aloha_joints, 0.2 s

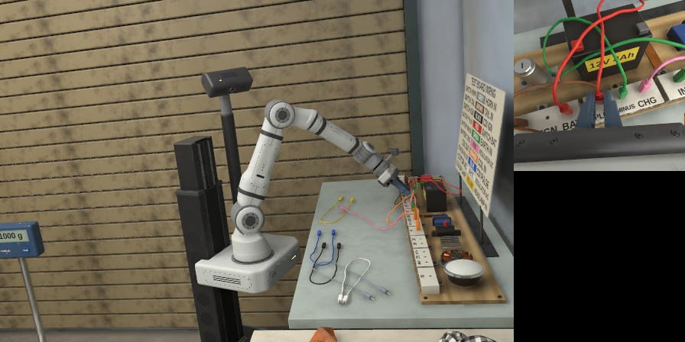R joints -43 19 109 -62 27 86, 566 350 884, 69 10 -72, 14 -99 0, 11. Torso joints 307. Base. Camera 1146 -1566 1534, -53 81 -25, 85 51 -12
[-0.750, 0.334, 1.903, -1.084, 0.466, 1.500, 0.10, 0.307, 0.000, 0.000, 0.000]

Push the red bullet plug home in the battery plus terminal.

[-0.749, 0.351, 1.903, -1.100, 0.458, 1.521, 0.00, 0.307, 0.000, 0.000, 0.000]
